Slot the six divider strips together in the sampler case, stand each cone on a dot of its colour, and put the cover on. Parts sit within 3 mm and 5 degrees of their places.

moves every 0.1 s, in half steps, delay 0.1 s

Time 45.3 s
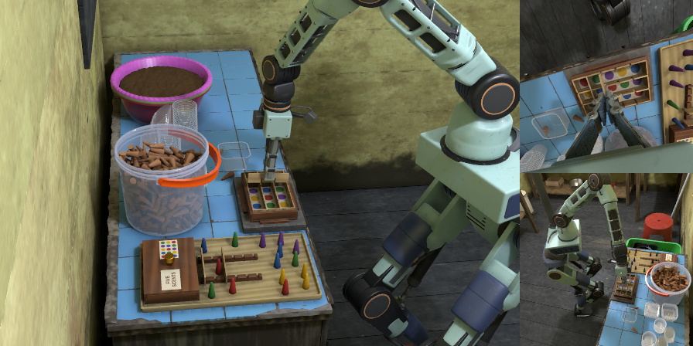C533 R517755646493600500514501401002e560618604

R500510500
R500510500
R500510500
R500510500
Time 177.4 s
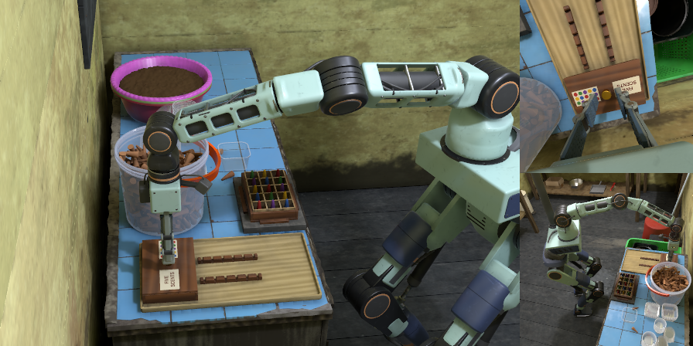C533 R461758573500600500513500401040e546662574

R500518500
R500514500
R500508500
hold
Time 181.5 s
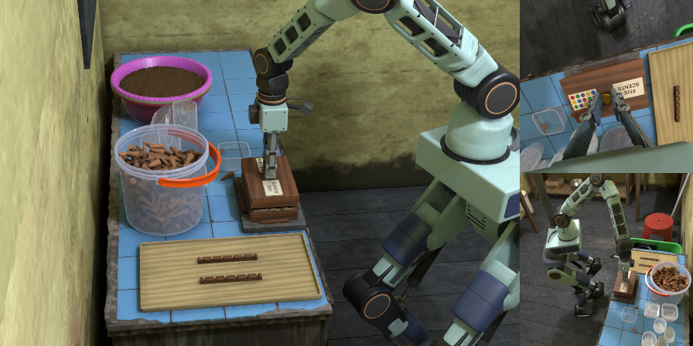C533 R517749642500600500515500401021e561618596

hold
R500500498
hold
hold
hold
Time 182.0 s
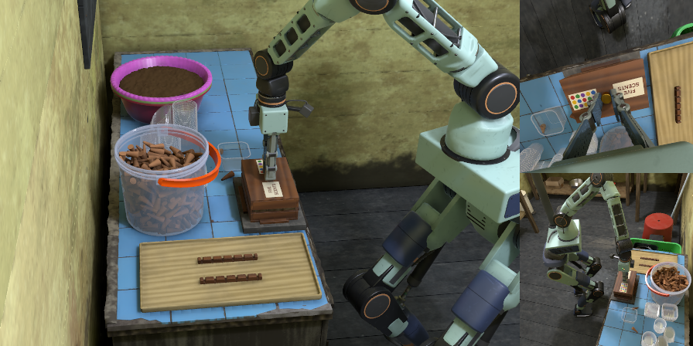C533 R517750642500600500515500401021e561619596

R500502500
R500506500
R500510500
R500510500
R500510502
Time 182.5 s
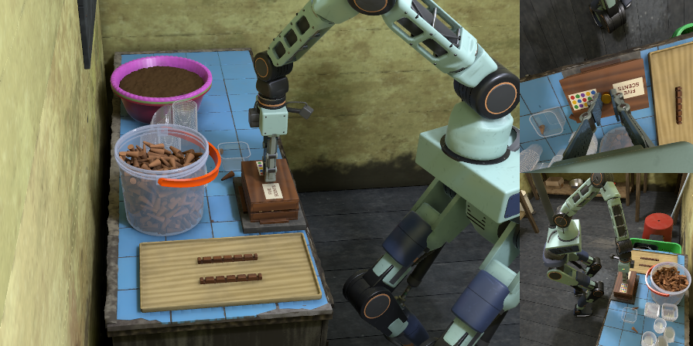C533 R517751641500600500515500401021e560619596

R500508502
hold
hold
R500500500
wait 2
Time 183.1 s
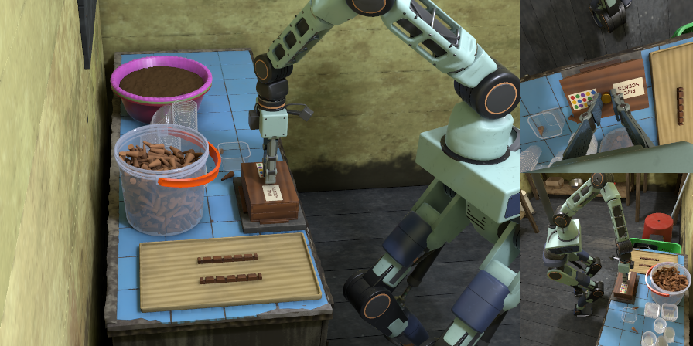C533 R517753642500600500515500401021e559620596

hold
R500500500500500500519
hold
hold
hold
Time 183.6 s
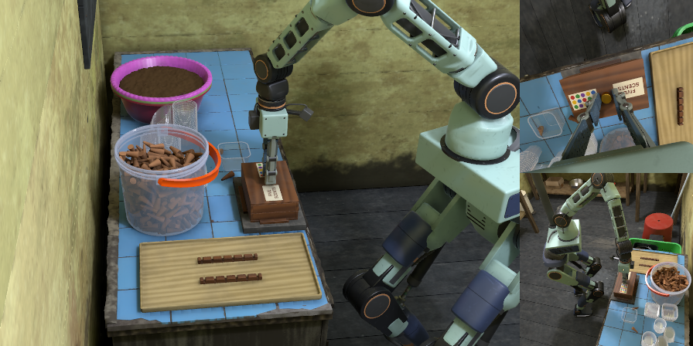C533 R517753642500600500515500401033e559620596

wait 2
R500498500
R500492500
R500480502
R500468502
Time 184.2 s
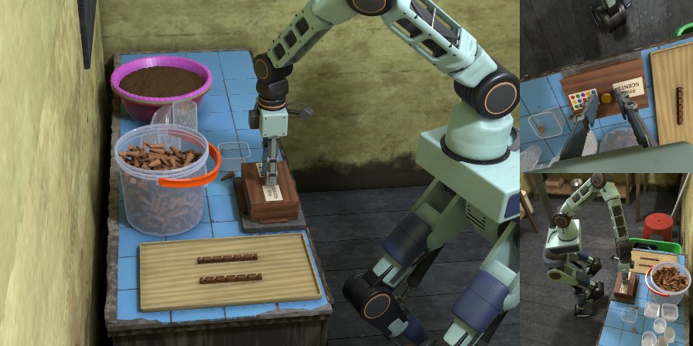C533 R517752642500600500515500401040e560619596

R500452500
R502436498
R508424498
R518428496
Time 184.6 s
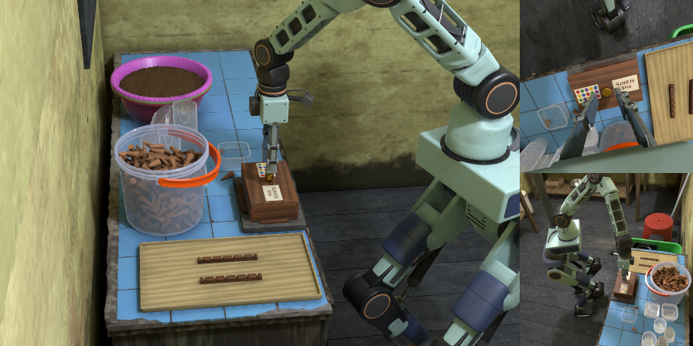C533 R517741642500600500515500401040e565614595

R528440494
R540464490e542470490
R544486490
R538498490
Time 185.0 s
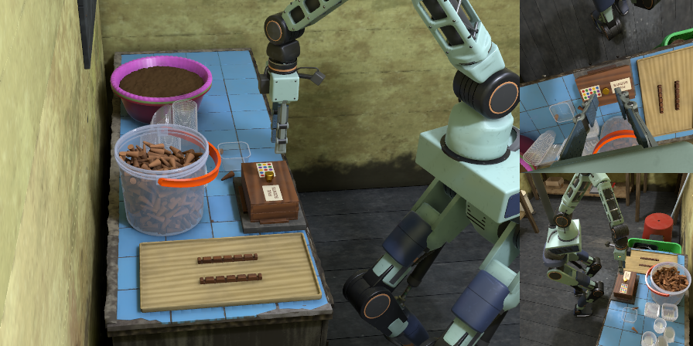C533 R524728640499600500515500401040e578604594

R526500494
R512500498
hold
hold
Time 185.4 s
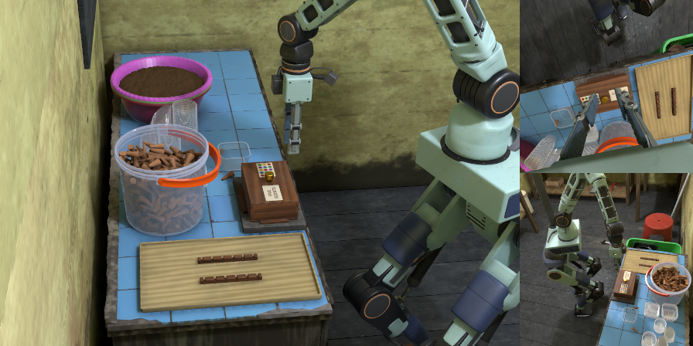C533 R529728639500600500515500401040e580602594

hold
hold
hold
hold
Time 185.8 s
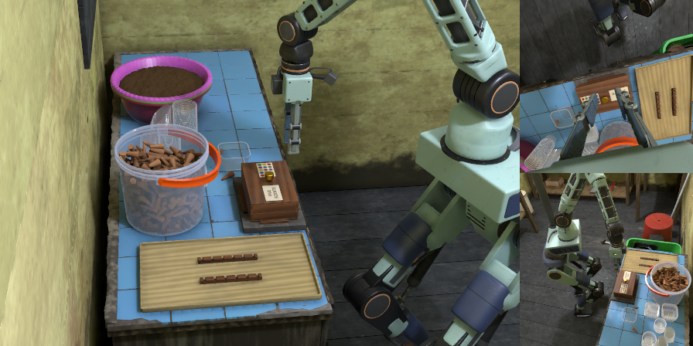C533 R529728639500600500515500401040e580603594

hold
hold
hold
hold
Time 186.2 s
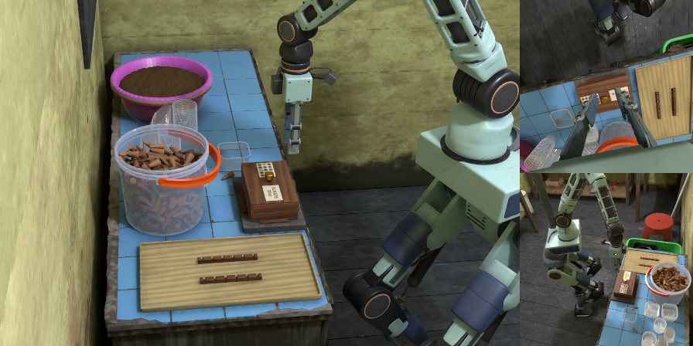C533 R529728639500600500515500401040e580603594

hold
hold
hold
hold
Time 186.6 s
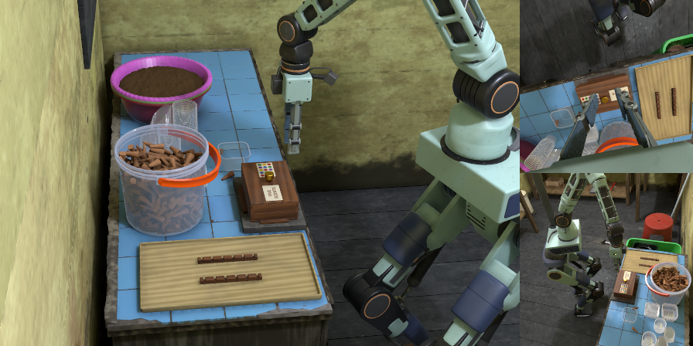C533 R529728639500600500515500401040e580603594

done
